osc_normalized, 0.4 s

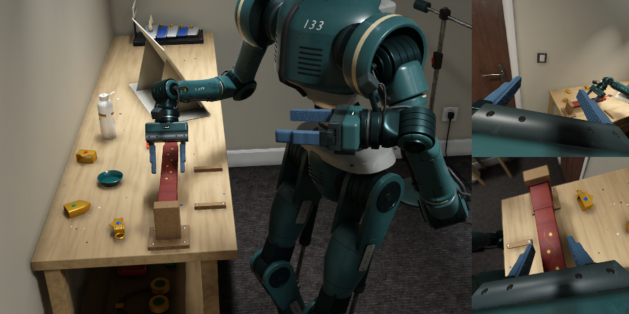R 369 -214 104, 29 51 -81, 88 -48 1, 64. L 366 309 436, 67 -74 -7, -74 -66 -13, 110. Base. Camera 942 1068 890, -46 -75 -48, -85 53 -2

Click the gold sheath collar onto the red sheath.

[0.027, -0.174, 0.433, -0.023, 0.016, -0.352, -0.10, 0.000, 0.000, 0.000, 0.000, 0.000, 0.000, -1.00, 0.000, 0.000, 0.000]
